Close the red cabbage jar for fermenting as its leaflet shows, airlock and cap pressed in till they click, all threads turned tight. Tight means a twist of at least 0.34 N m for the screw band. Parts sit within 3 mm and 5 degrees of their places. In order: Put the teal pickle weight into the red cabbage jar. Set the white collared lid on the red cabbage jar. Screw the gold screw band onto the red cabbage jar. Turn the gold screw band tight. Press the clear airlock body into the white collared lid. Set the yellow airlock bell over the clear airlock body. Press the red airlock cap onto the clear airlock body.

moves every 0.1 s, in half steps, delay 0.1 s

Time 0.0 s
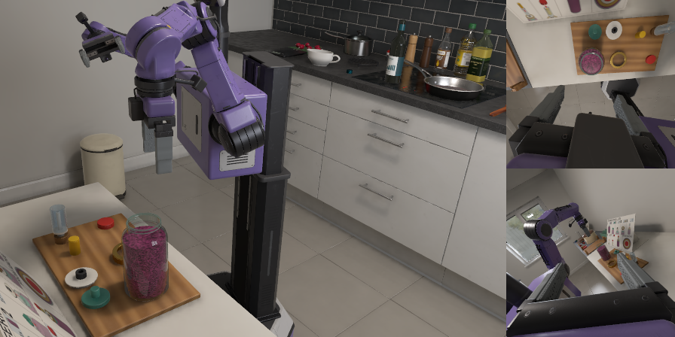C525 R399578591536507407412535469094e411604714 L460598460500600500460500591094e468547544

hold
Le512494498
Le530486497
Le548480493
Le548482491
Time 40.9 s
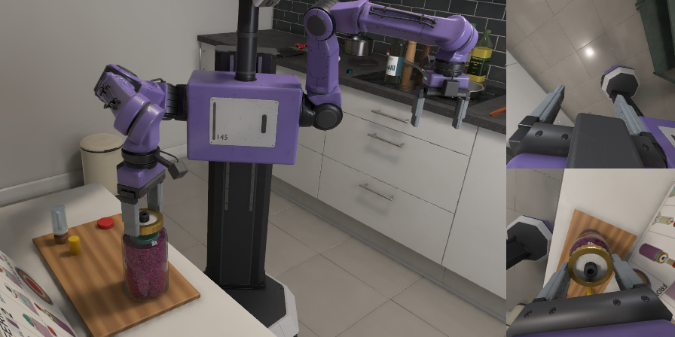C525 R453631456500600500457500409075e423584534 L619598533500600500400500499094e550543580

R500524500500628500500
R500524500502628498500
R500524500502628498500
R500524500504630498500
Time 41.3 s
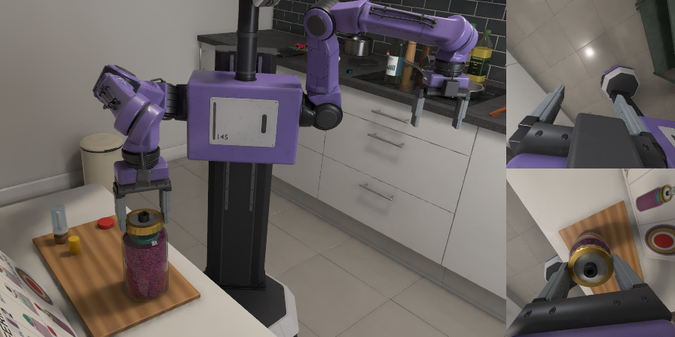C525 R453631456500600499406499467075e422584534 L619598533500600500400500499094e550543580

R500524500504630498500
R500524500504628498500
R500522500502628498500
R500522500502628498500
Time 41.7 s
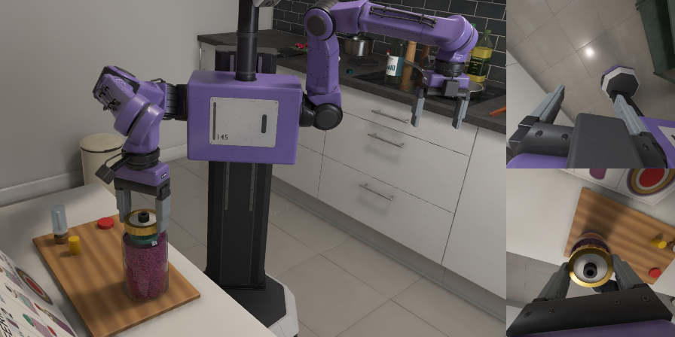C525 R453631456500600499411500545075e422585534 L619598533500600500400500499094e550543580

R500522500502628498500
R500522500502628498500
R500520500502630498500
R500520500502630498500
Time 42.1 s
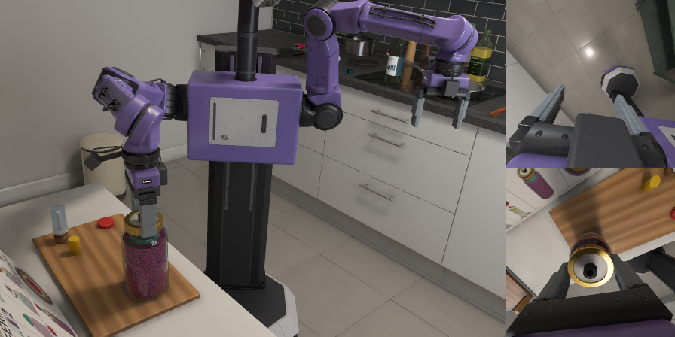C525 R453631456500600499470501595075e421585534 L619598533500600500400500499094e550543580

R500520500502610498500
R500520500502576498500
R500518500502548500500
R500518500502534500500
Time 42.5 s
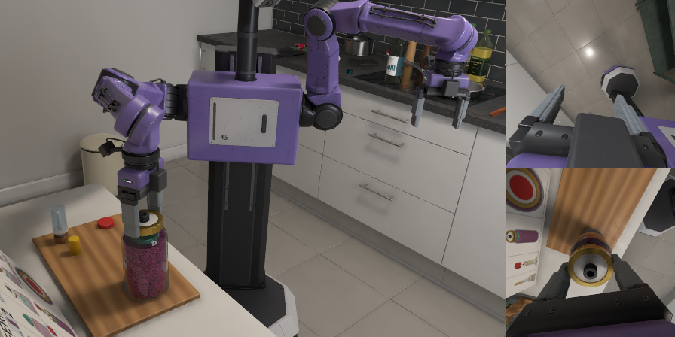C525 R453631456500600499533501594075e421586534 L619598533500600500400500499094e550543580

R500518500502530500500
R500518500502528500500
R500518500502528500500
R500518500502530498500
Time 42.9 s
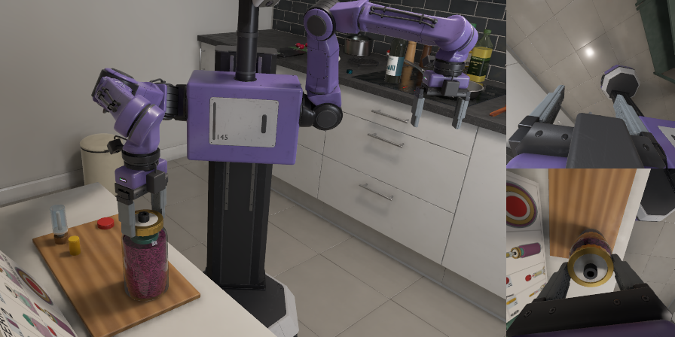C525 R453632456500600499554501584075e421586534 L619598533500600500400500499094e550543580

R500518498502528498500
R500502496500492500500
hold
hold
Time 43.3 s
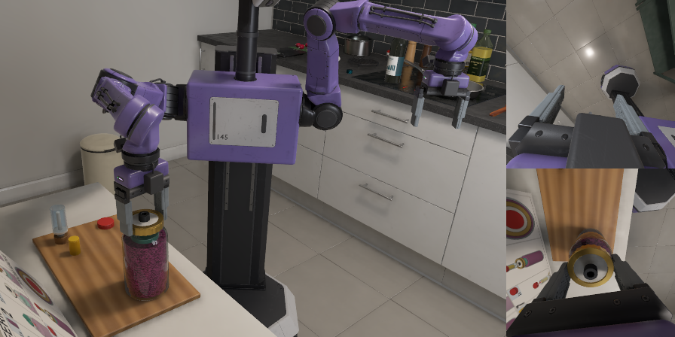C525 R453632456500600499564501577075e421586534 L619598533500600500400500499094e550543580

hold
hold
hold
R500502500502498500515
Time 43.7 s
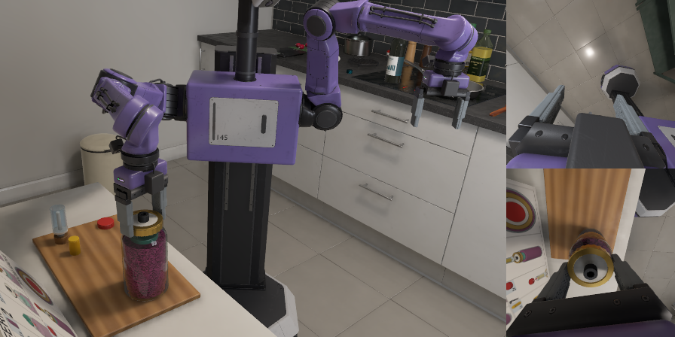C525 R453632456500600499558501581075e421586534 L619598533500600500400500499094e550543580

hold
hold
R500500500
R500494500
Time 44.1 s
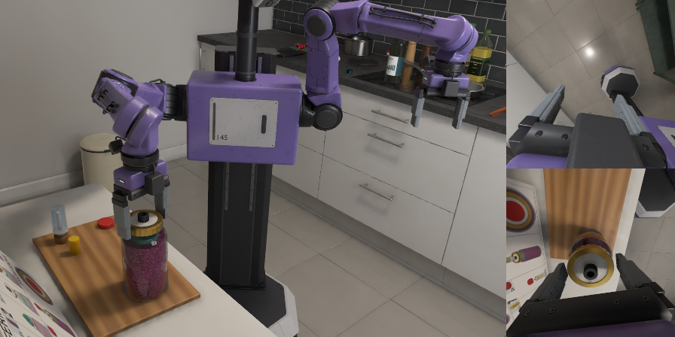C525 R453632456501600500557500582090e421586533 L619598532500600500400500499094e550543580

R500472500
R498448502500498502500
R484428511502490504500
R465426523504478508500
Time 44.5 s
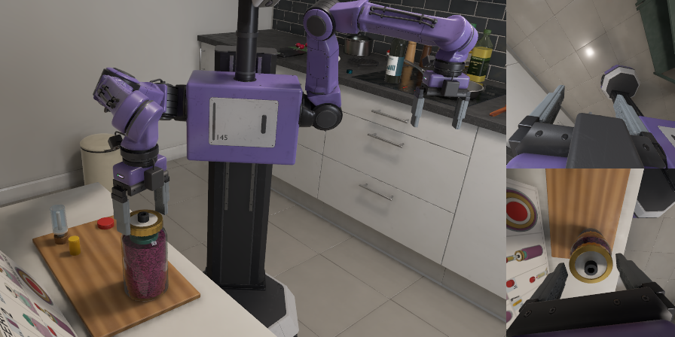C525 R453628456500600500557500582090e423585534 L619598532500600500400500499094e550543580

R443442538506466512500
R426462548508460514500
R418482553508458516500
R418494553508458516497
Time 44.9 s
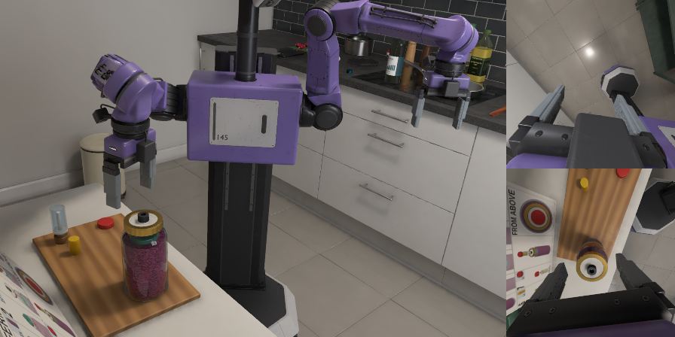C525 R444617462494600502542501591090e420578538 L619598533500600500400500499094e550543580

R422504554506458516500
R424508552505458518495
R426512550503458518500
R428514548503458518492
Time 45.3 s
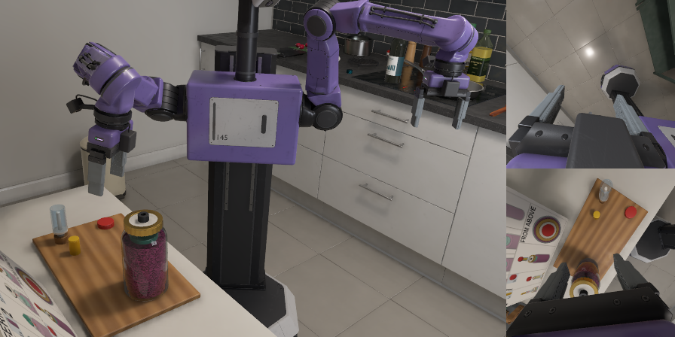C525 R430617471483599502517501599082e407573546 L619598532500600500400500499094e550543580

R431518546501458518500
R431520544499458518492
R431524544499458518500
R431526544500460516494
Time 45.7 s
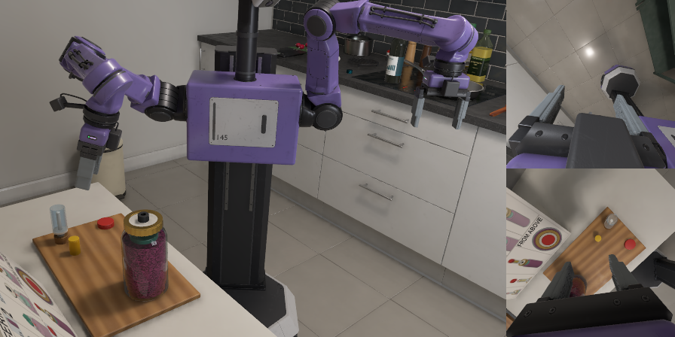C525 R417619479472596496490501600066e395572556 L619598532500600500400500499094e550543580

R431532542498460516500
R433536542496460516500
R433544540494458516500
R435550540494458516500
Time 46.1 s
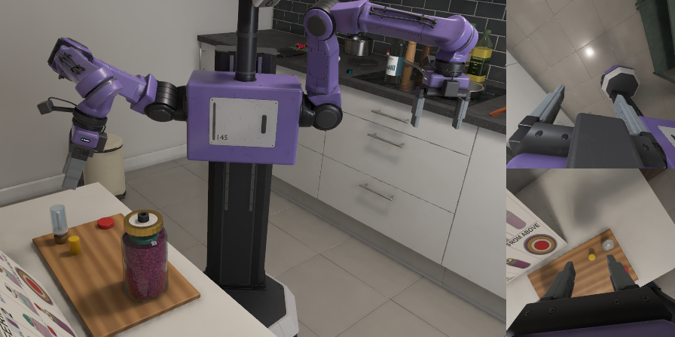C525 R406624486466593488468500595060e383576568 L619598532500600500400500499094e550543580

R443564534494460516500
R453572527494464514500
R472568515494474510500
R488554506496484506500
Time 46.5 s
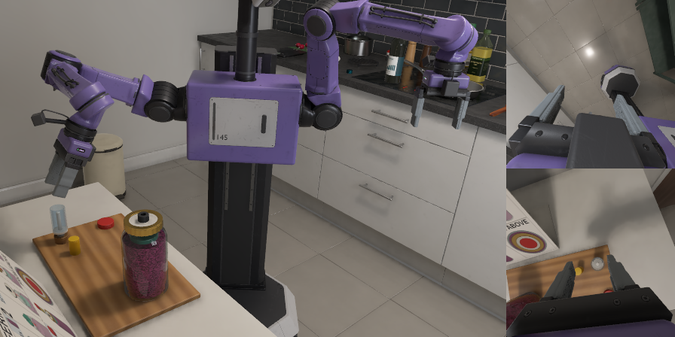C525 R394636493462588473442500582060e372588580 L619598533500600500400500499094e550543580

R498532500
R500516500
R500504500
hold
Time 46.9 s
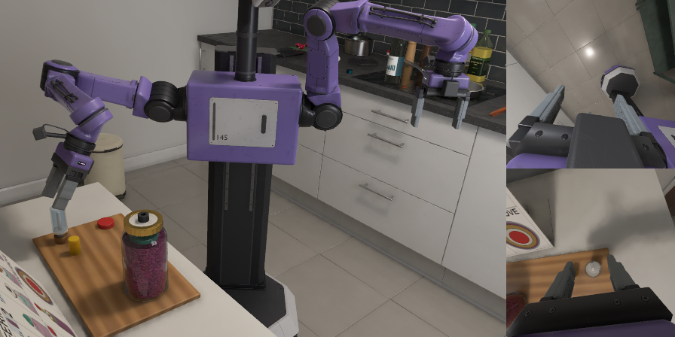C525 R392643494461587468437500577060e369594583 L619598532500600500400500499094e550543580

hold
hold
hold
R500514502
R498528502502500498500
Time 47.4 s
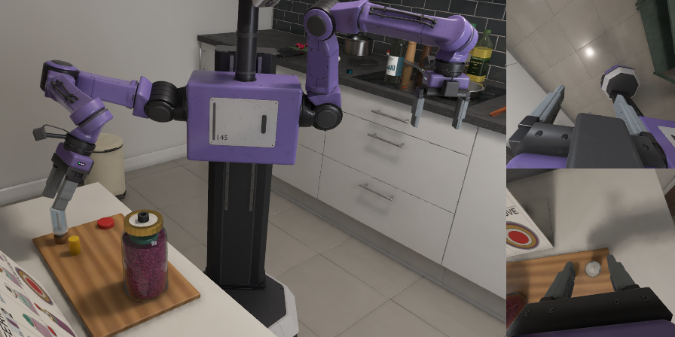C525 R392643494461587468437500578060e369594583 L619598532500600500400500499094e550543580

R498540502
R498542502
R500536502
R500528502
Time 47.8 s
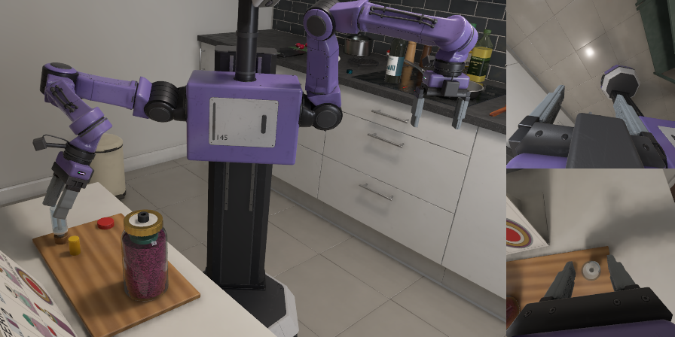C525 R392650494462587469437500578060e369596582 L619598532500600500400500499094e550543580

R500516500
hold
hold
R502498500500500500460
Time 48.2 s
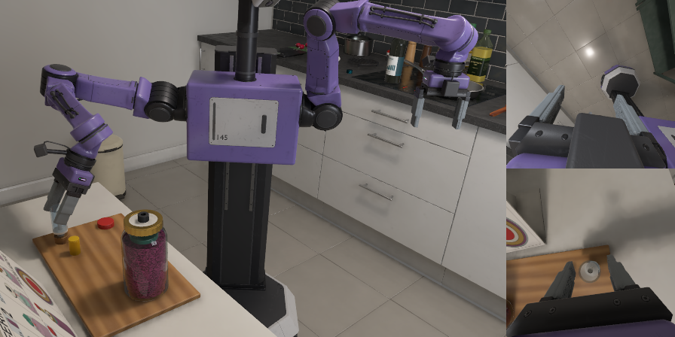C525 R392653494462587469437500578060e369597582 L619598532500600500400500499094e550543580

R502498500500502500460
R500498500500502500460
R500500500500500500490
R500496500500500500490
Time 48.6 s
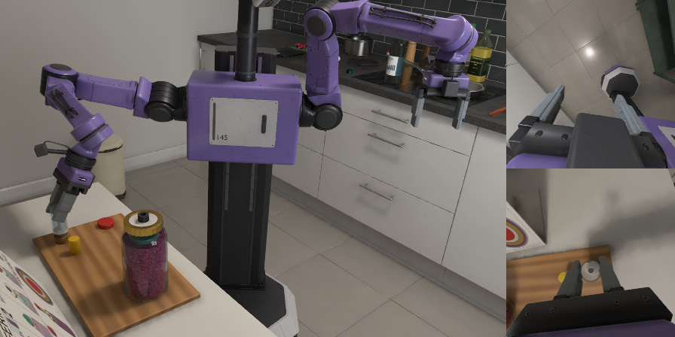C525 R392653494462587470437500578033e369597582 L619598532500600500400500499094e550543580

R500480500500500500490
R502458500
R508438494500496500500
R520428491500490500500
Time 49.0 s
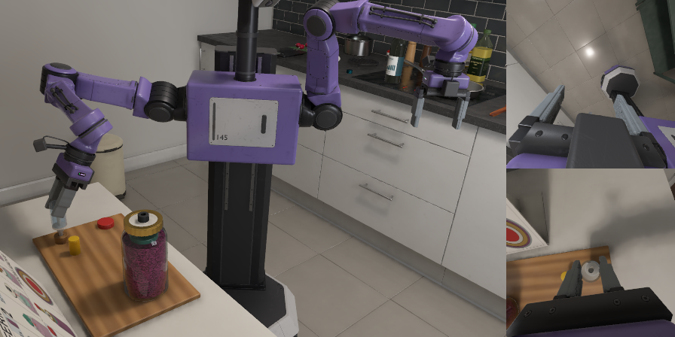C525 R392648494462587469437500578033e369596582 L619598532500600500400500499094e550543580

R537418479500482500500
R555410472500476500500
R569406462500470500500
R577408458500466500500
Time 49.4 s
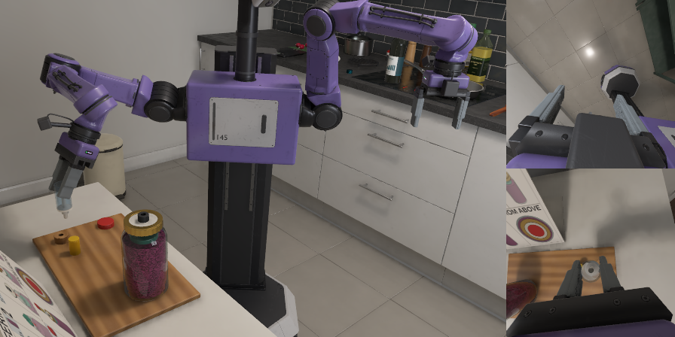C525 R397636491465587466430500572033e371589580 L619598533500600500400500499094e550543580

R583414455500464500500
R590420453498462500500
R594426451498462500500
R596432449498462498500
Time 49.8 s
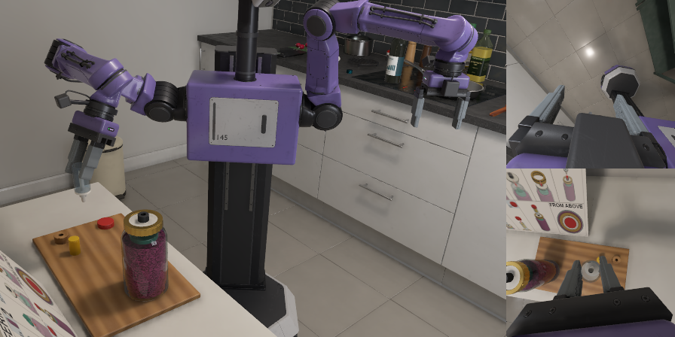C525 R414618482473587459415499553033e379578574 L619598532500600500400500499094e550543580

R598436447500462498500
R600440445500462498500
R604446443498464500500
R604454443498466500500
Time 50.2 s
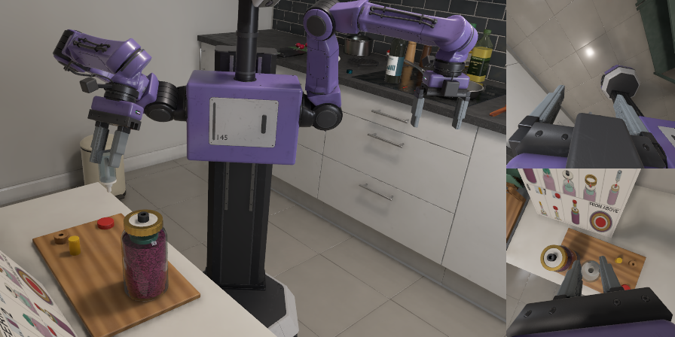C525 R432607473484588454405499532033e389570565 L619598532500600500400500499094e550543580

R602466445498470500500
R592478449498474498500
R565498462498482498500
R539512475498488498500
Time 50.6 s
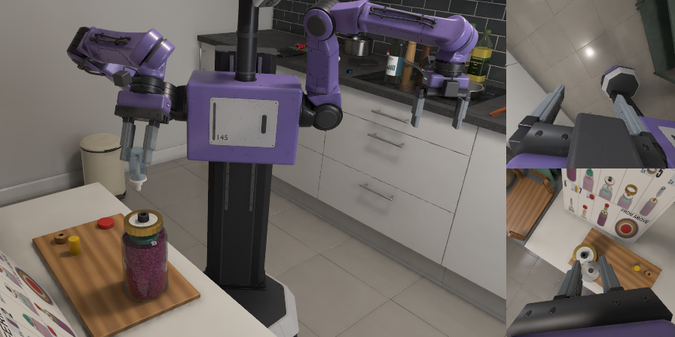C525 R450601463493587452401499514033e401567556 L619598532500600500400500499094e550543580

R514516488
hold
hold
hold
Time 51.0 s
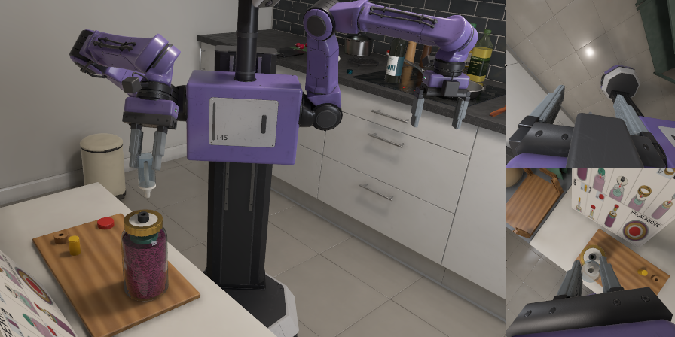C525 R453603461495587451401500511033e404568553 L619598532500600500400500499094e550543580

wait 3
R500500500
hold
hold
R498500486
R497504472
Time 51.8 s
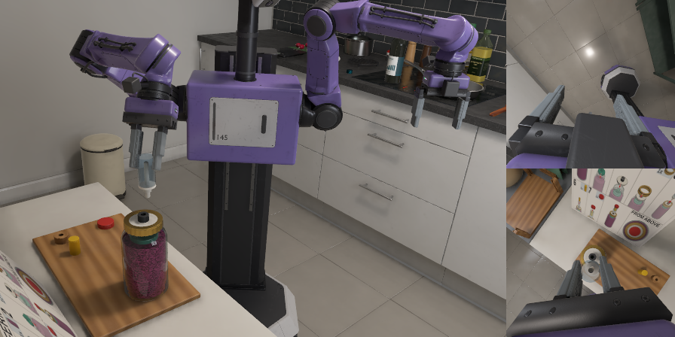C525 R453603461495587451401500511033e404568553 L619598532500600500400500499094e550543580

R495516462
R495526464
R497526474
R498520486
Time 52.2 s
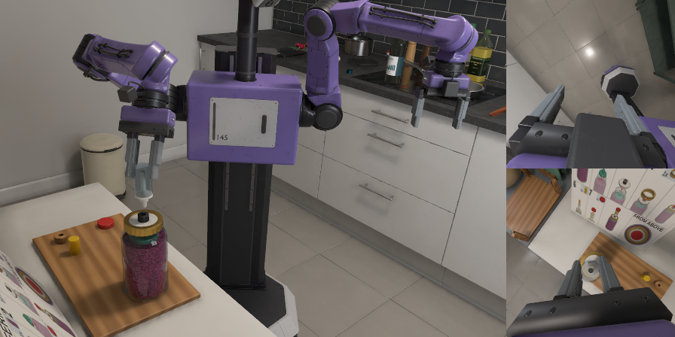C525 R453605456495587452401500511033e407569549 L619598532500600500400500499094e550543580

R500514494
R500512498
R500510500
R500510500
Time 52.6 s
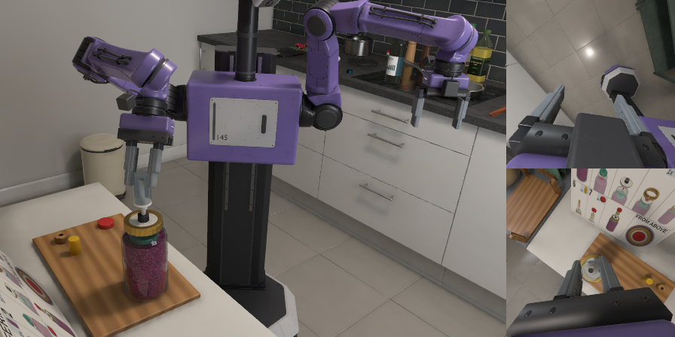C525 R452609453495587451401500511033e407571548 L619598533500600500400500499094e550543580

hold
R500504500
hold
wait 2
R500510498
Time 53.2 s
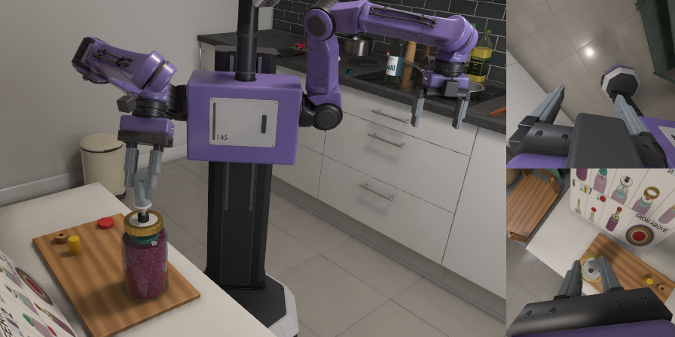C525 R452609454495587451401500511033e406571548 L619598533500600500400500499094e550543580

R500520498
R500528500
R500532498
R500530498
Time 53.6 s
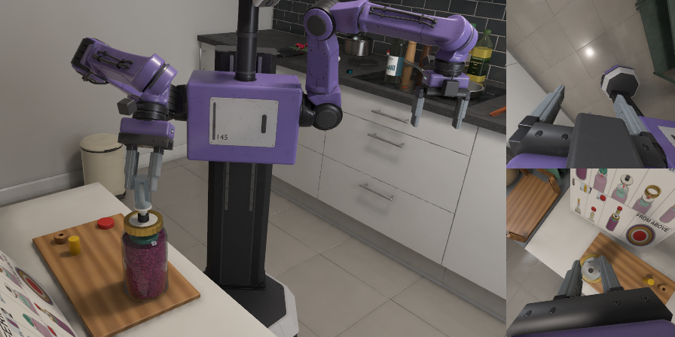C525 R452611454495587450401500511033e406572548 L619598533500600500400500499094e550543580

R500530498
hold
hold
R500514496
R500508496
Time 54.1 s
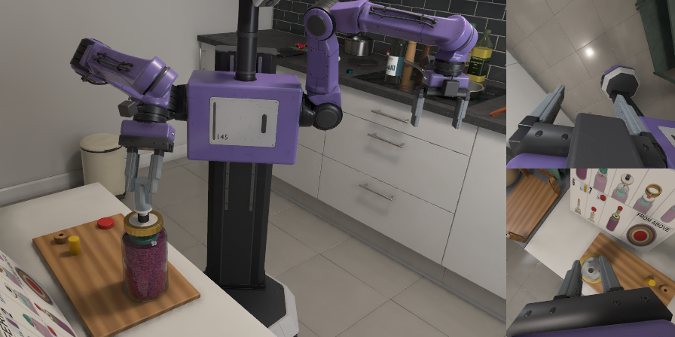C525 R452612454495586449401500511033e405572548 L619598533500600500400500499094e550543580

R500500496
R500496498
R500494498
R500494500
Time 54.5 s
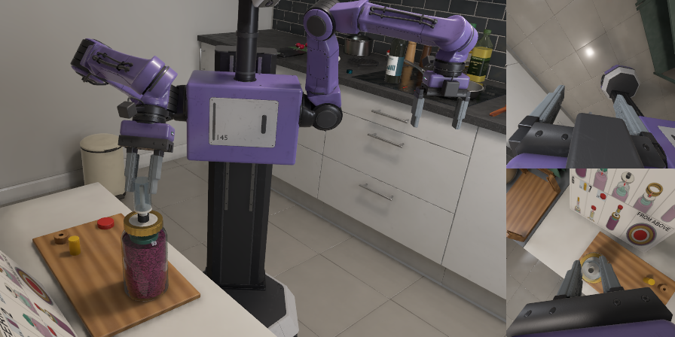C525 R452612454495587452401500511033e406572548 L619598532500600500400500499094e550543580

hold
hold
R500498500500500500500
hold
hold
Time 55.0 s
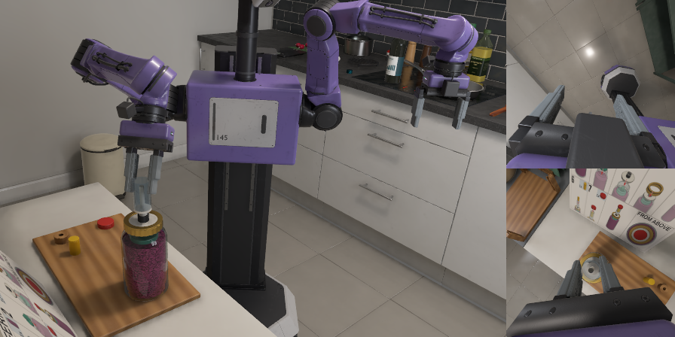C525 R452612453495588452401500511033e406572548 L619598532500600500400500499094e550543580

hold
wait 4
R500500500500500500517
hold
hold
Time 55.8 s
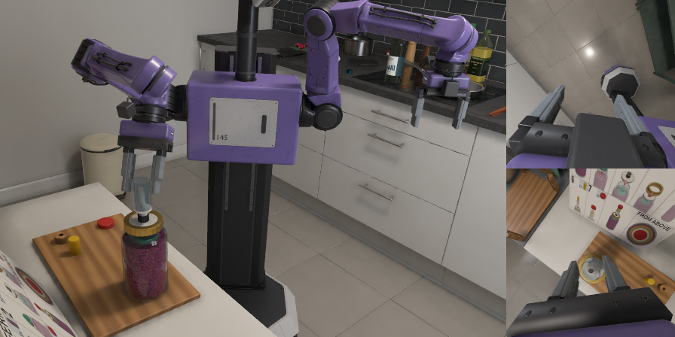C525 R452612453495588452401500511050e406572548 L619598532500600500400500499094e550543580

hold
R500494500
R500468500498500500500
R498438504
R494422514
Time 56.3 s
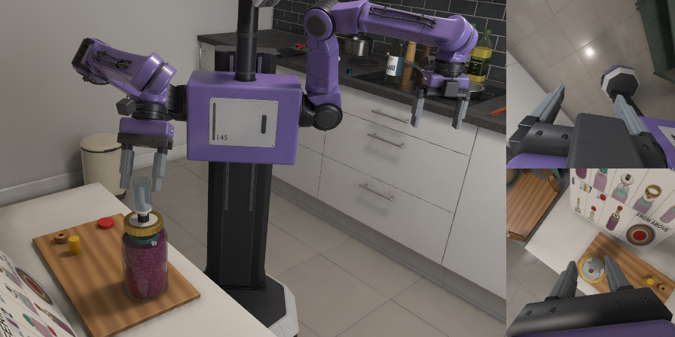C525 R452609453495587452401500511050e407572548 L619598532500600500400500499094e550543580

R481428527
R455456543
R426488552
R406524555
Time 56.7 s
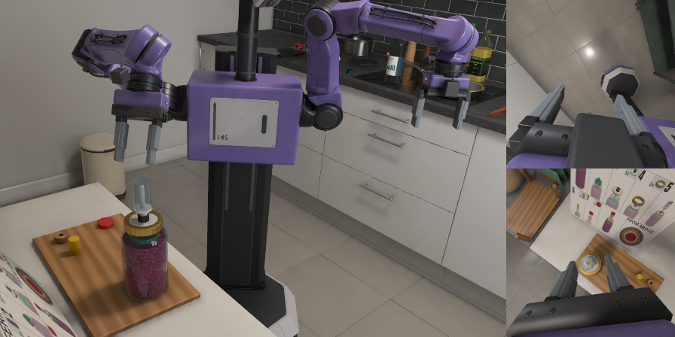C525 R448598459495587451401500510050e405567552 L619598532500600500400500499094e550543580

R398552553
R402574549
R409586545500500502497
R417596543
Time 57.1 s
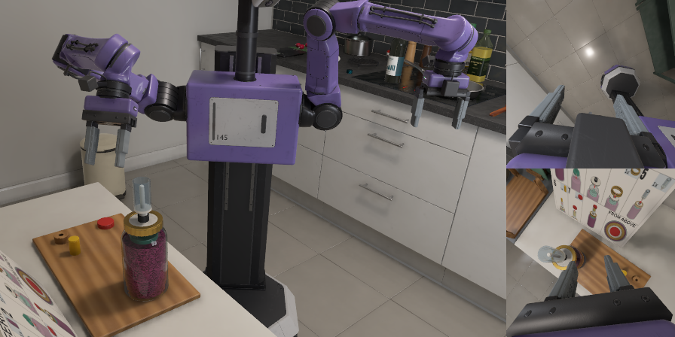C525 R430607468495587451401500510049e389573563 L619598532500600500400500499094e550543580

R423602542
R429606538
R435610536
R443614532
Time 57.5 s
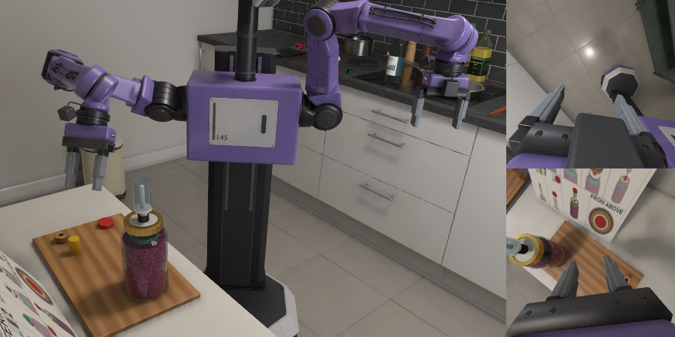C525 R416625475495587450401500510047e376584572 L619598533500600500400500499094e550543580

R451616530
R459614527
R469606523
R482584515
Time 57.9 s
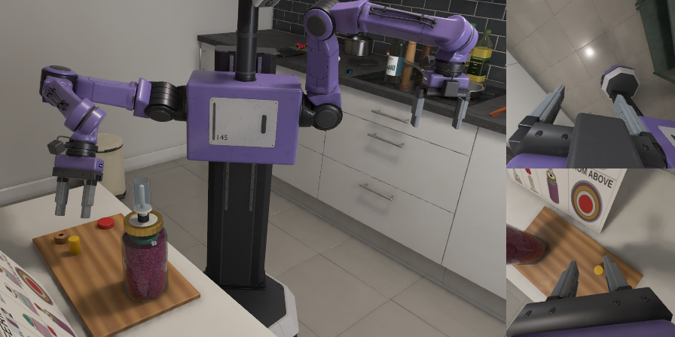C525 R408643480494587451401500510047e369597580 L619598532500600500400500499094e550543580

R490560510
R496532504
hold
R500504500
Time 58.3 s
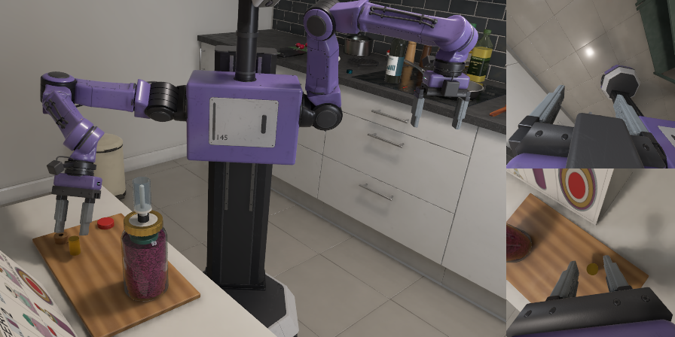C525 R405656482494587451401499510047e368602582 L619598532500600500400500499094e550543580

hold
hold
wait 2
R500508500
R498518500
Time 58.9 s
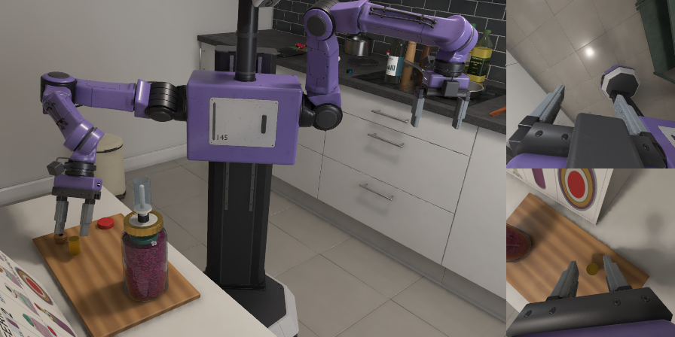C525 R405656482494587451401499510047e368602582 L619598532500600500400500499094e550543580

R498524502498502498500
R498520502
hold
hold
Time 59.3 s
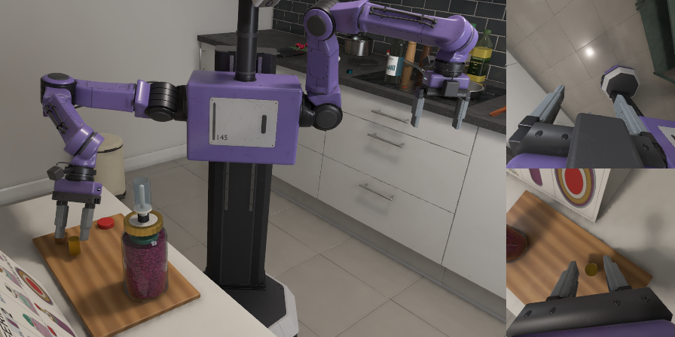C525 R405660482495587450401500511047e367604582 L619598532500600500400500499094e550543580

hold
R500500500500500502465
hold
hold
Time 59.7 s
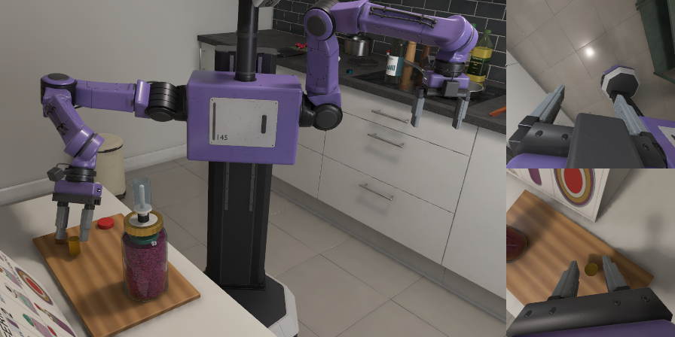C525 R405660482495586450401500511029e367604583 L619598532500600500400500499094e550543580

hold
R502496498
R508474496500498500500
R518444493500496500500
R532414485500492500500
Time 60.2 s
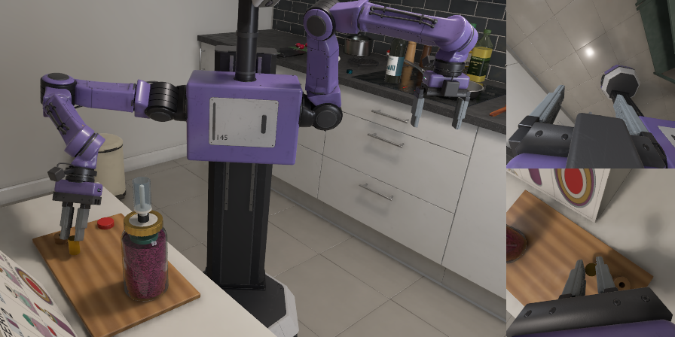C525 R405659482494586450401500511023e368603582 L619598532500600500400500499094e550543580

R547398479502490500500
R555390474502490500500
R559388474500488500500
R561388472500488498500
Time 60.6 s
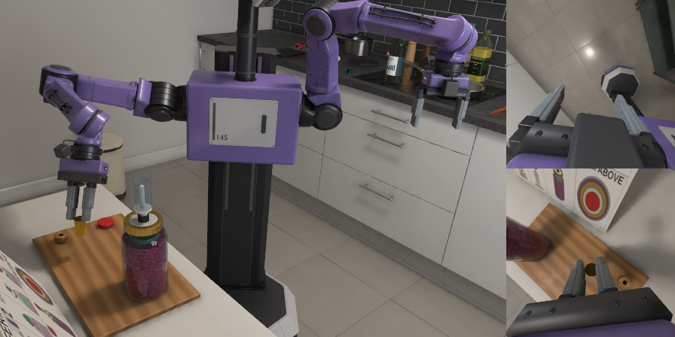C525 R412642479497587450400499506023e371595577 L619598533500600500400500499094e550543580

R561390474500486498500
R563392472500486500500
R565394470498486500500
R569394470498486500500
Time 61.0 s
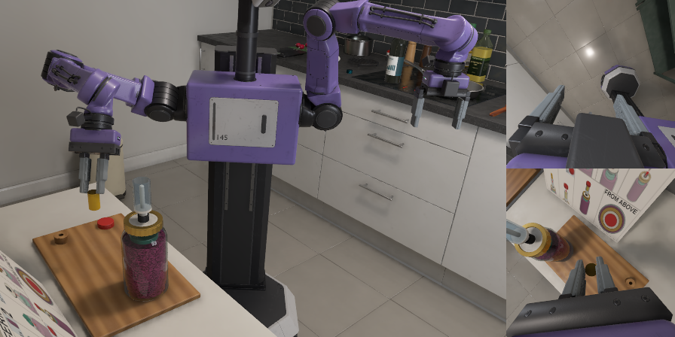C525 R423622474501587450400500498023e377583571 L619598533500600500400500499094e550543580

R571396468500488500500
R575400468500488500500
R577406466500488500500
R579420464498490500500
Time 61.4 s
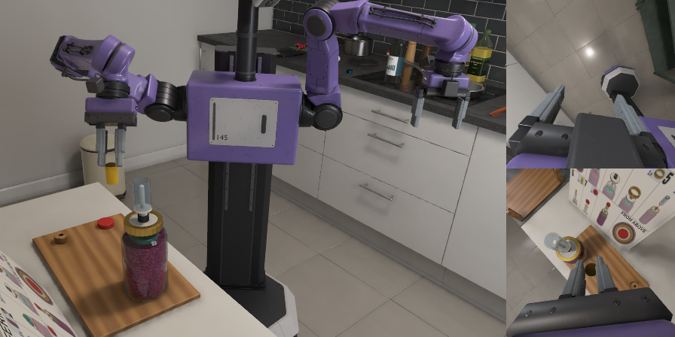C525 R436604468505587451401500490023e388573564 L619598533500600500400500499094e550543580

R575436466
R557468474498496498500
R537494483
R516508492
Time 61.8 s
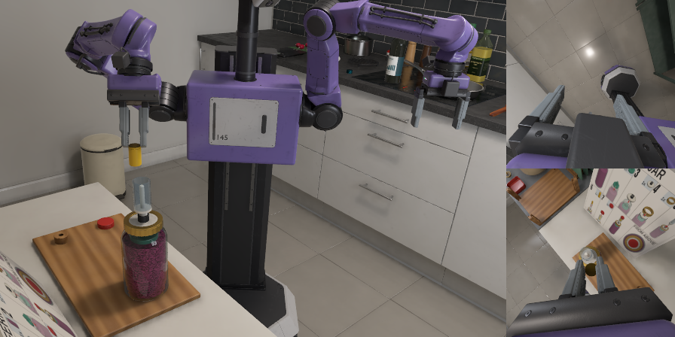C525 R450591462507587451401500485023e401566557 L619598532500600500400500499094e550543580

R506506496
hold
hold
hold
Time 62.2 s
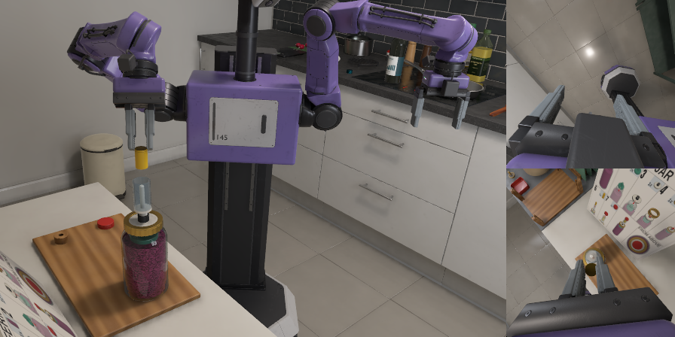C525 R452593461508587451401500484023e402567555 L619598532500600500400500499094e550543580

hold
hold
R500502486
R505502472
R507506462
